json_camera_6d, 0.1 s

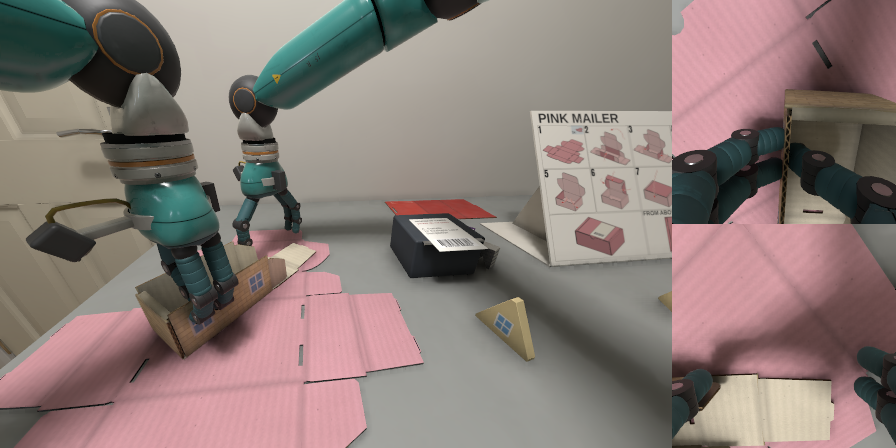R -128 23 447, 0 91 42, 53 -35 77, 99, tips 0 -59 145, 12 58 146, -12 57 147. L -153 91 258, 0 91 42, -85 -22 48, 0, tips 0 8 144, 12 -6 145, -12 -6 145. Base. Head -45 25. Camera 1050, 0 -91 -42
{"right": {"position": [-0.128, 0.023, 0.447], "rotation": [-0.848, -0.226, 0.479, 0.529, -0.355, 0.771], "gripper": 0.099, "thumb": [0.000, -0.059, 0.145], "index": [0.012, 0.058, 0.146], "middle": [-0.012, 0.057, 0.147]}, "left": {"position": [-0.153, 0.091, 0.258], "rotation": [-0.530, 0.360, -0.768, -0.848, -0.220, 0.482], "gripper": 0.000, "thumb": [0.000, 0.008, 0.144], "index": [0.012, -0.006, 0.145], "middle": [-0.012, -0.006, 0.145]}, "base": [0.000, 0.000, 0.000], "head": [-0.785, 0.437]}

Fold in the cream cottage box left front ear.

{"right": {"position": [-0.118, 0.029, 0.443], "rotation": [-0.849, -0.226, 0.478, 0.529, -0.355, 0.771], "gripper": 0.100, "thumb": [0.000, -0.059, 0.145], "index": [0.012, 0.058, 0.147], "middle": [-0.012, 0.058, 0.147]}, "left": {"position": [-0.153, 0.100, 0.262], "rotation": [-0.530, 0.356, -0.770, -0.848, -0.220, 0.482], "gripper": 0.000, "thumb": [0.000, -0.012, 0.133], "index": [0.012, 0.009, 0.138], "middle": [-0.012, 0.008, 0.139]}, "base": [0.000, 0.000, 0.000], "head": [-0.784, 0.437]}
